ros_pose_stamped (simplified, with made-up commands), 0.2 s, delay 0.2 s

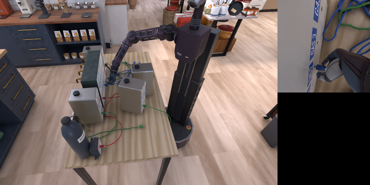R 513 -462 932, 92 23 -32, -29 -16 -94, 15, tips 13 20 104, 13 59 105, 5 37 62, -8 34 55, -17 33 50. Base. Camera 1029 423 1830, -51 -49 -71, -69 72 0
pose: {position: {x: 0.5128, y: -0.4624, z: 0.9317}, orientation: {x: -0.662, y: 0.472, z: -0.379, w: 0.442}}
gripper: {position: 0.0148}
thumb: {thumb_x: 0.0130, thumb_y: 0.0203, thumb_z: 0.1042}
index: {index_x: 0.0128, index_y: 0.0586, index_z: 0.1053}
middle: {middle_x: 0.0048, middle_y: 0.0368, middle_z: 0.0621}
ring: {ring_x: -0.0081, ring_y: 0.0337, ring_z: 0.0554}
little: {little_x: -0.0172, little_y: 0.0331, little_z: 0.0499}
base: {forward: 0.0000, left: 0.0000, turn_left: 0.000}

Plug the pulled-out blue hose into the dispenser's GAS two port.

pose: {position: {x: 0.4992, y: -0.4508, z: 0.9275}, orientation: {x: -0.668, y: 0.431, z: -0.414, w: 0.444}}
gripper: {position: 0.0146}
thumb: {thumb_x: 0.0132, thumb_y: 0.0199, thumb_z: 0.1046}
index: {index_x: 0.0125, index_y: 0.0589, index_z: 0.1051}
middle: {middle_x: 0.0052, middle_y: 0.0369, middle_z: 0.0618}
ring: {ring_x: -0.0082, ring_y: 0.0341, ring_z: 0.0553}
little: {little_x: -0.0176, little_y: 0.0334, little_z: 0.0501}
base: {forward: 0.0000, left: -0.0001, turn_left: 0.000}
